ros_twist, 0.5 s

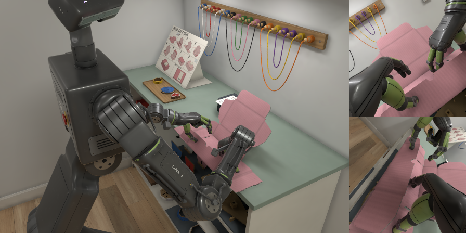R 481 -106 834, 23 0 -97, 8 100 2, 96, tips 15 -12 123, 24 106 124, 5 106 126, -10 40 66, -21 39 60. L 450 41 882, 45 -25 -86, -84 21 -50, 54, tips 15 -13 124, 24 -81 126, 6 -82 125, -10 -40 66, -22 -39 60. Base. Camera -152 -862 1614, 40 76 -51, 88 -48 -2

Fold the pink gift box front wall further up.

right_twist: {linear: {x: 0.000, y: 0.000, z: 0.000}, angular: {x: 0.00, y: 0.00, z: 0.00}}
right_gripper: {position: 0.096}
right_thumb: {thumb_x: 0.000, thumb_y: 0.000, thumb_z: 0.000}
right_index: {index_x: 0.000, index_y: 0.000, index_z: 0.000}
right_middle: {middle_x: 0.002, middle_y: 0.000, middle_z: -0.001}
right_ring: {ring_x: 0.000, ring_y: 0.000, ring_z: 0.000}
right_little: {little_x: 0.000, little_y: 0.000, little_z: 0.000}
left_twist: {linear: {x: -0.038, y: -0.006, z: 0.015}, angular: {x: 0.11, y: 0.24, z: -0.02}}
left_gripper: {position: 0.065}
left_thumb: {thumb_x: 0.002, thumb_y: 0.022, thumb_z: 0.001}
left_index: {index_x: 0.000, index_y: -0.012, index_z: 0.000}
left_middle: {middle_x: 0.000, middle_y: -0.012, middle_z: 0.000}
left_ring: {ring_x: 0.000, ring_y: 0.000, ring_z: 0.000}
left_little: {little_x: 0.000, little_y: 0.000, little_z: 0.000}
cmd_vel: {linear: {x: 0.000, y: 0.000}, angular: {z: 0.000}}
